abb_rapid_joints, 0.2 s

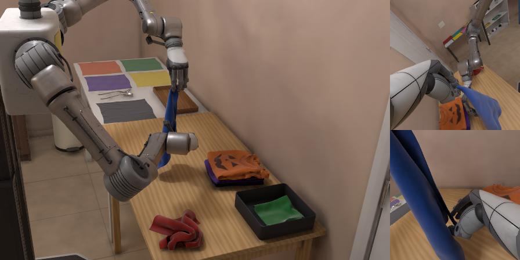R joints 33 37 -65 106 44 -24 65, 534 42 912, -30 73 -62, 93 37 0, 25, tips 15 31 134, 25 72 136, 7 72 135, -11 69 131. L joints 97 63 -97 128 101 -27 -8, 524 49 1148, 1 -9 -100, -9 99 -9, 0, tips 18 -48 132, 25 -60 135, 6 -59 135, -11 -55 131. Torso joints 849. Base. Camera 203 -1481 1747, 23 87 -44, 97 -24 4
T_ROB_R: MoveAbsJ [32.6,37.4,-65.0,105.8,44.3,-23.9,65.2], vmax, fine, tool0;
T_ROB_R: g_MoveTo 24.5;
T_ROB_R: Set_thumb [15.4,31.1,134.0];
T_ROB_R: Set_index [24.8,71.6,135.8];
T_ROB_R: Set_middle [6.6,72.1,134.9];
T_ROB_R: Set_ring [-11.1,69.5,131.1];
T_ROB_L: MoveAbsJ [97.3,62.8,-96.7,127.6,100.9,-26.9,-7.6], vmax, fine, tool0;
T_ROB_L: g_MoveTo 0.0;
T_ROB_L: Set_thumb [18.2,-47.6,132.3];
T_ROB_L: Set_index [25.1,-59.6,135.1];
T_ROB_L: Set_middle [5.7,-58.6,134.6];
T_ROB_L: Set_ring [-11.5,-55.1,131.1];
Set_torso [848.5];
Set_base [0.0,0.0,0.0];

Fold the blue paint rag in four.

T_ROB_R: MoveAbsJ [32.7,37.7,-65.1,105.9,44.7,-23.7,65.0], vmax, fine, tool0;
T_ROB_R: g_MoveTo 20.1;
T_ROB_R: Set_thumb [15.3,33.5,133.7];
T_ROB_R: Set_index [24.8,67.7,135.1];
T_ROB_R: Set_middle [6.6,68.8,134.9];
T_ROB_R: Set_ring [-11.1,67.5,131.1];
T_ROB_L: Set_thumb [19.1,-61.2,126.4];
T_ROB_L: Set_index [23.0,-49.8,131.2];
T_ROB_L: Set_middle [6.4,-55.3,133.3];
T_ROB_L: Set_ring [-11.5,-55.3,131.2];
Set_base [0.1,0.0,0.0];
